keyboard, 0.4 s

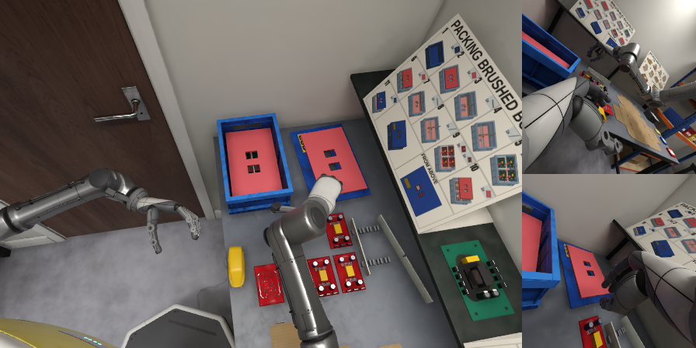R 184 823 382, 23 95 21, 47 -30 83, 17, tips 16 33 134, 26 66 136, 7 65 135, -11 44 71. L -218 813 246, 37 21 -91, -92 0 -38, 81, tips 11 -2 134, 24 -100 135, 6 -99 135, -11 -100 132. Base. Camera 1766, 0 88 48, 100 0 0

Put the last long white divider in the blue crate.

R> d66 f28 s63 i6 e13 j3 x5 thumb 0 2 0 index -1 -4 -1 middle 0 -2 0 ring 0 0 1
